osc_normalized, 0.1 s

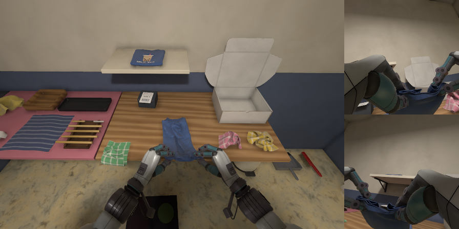R 533 -112 920, 60 64 -48, 61 3 80, 0, tips 21 46 155, 30 65 156, 5 64 154. L 535 9 922, 62 -61 -49, -59 4 -80, 0, tips 22 -43 154, 30 -63 155, 5 -63 155. Base. Head 0 43. Camera 175 0 1503, 72 0 -69, 0 -100 0

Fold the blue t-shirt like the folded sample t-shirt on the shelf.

[0.000, 0.000, 0.000, 0.000, 0.000, 0.000, 1.00, 0.000, 0.000, 0.000, 0.000, 0.000, 0.000, 0.000, 0.000, 0.000, 0.000, 0.000, 0.000, 0.000, 0.000, 0.000, 0.99, 0.000, 0.000, 0.000, 0.000, 0.000, 0.000, 0.000, 0.000, 0.000, -0.142, 0.000, -0.001, 0.000, 0.000]
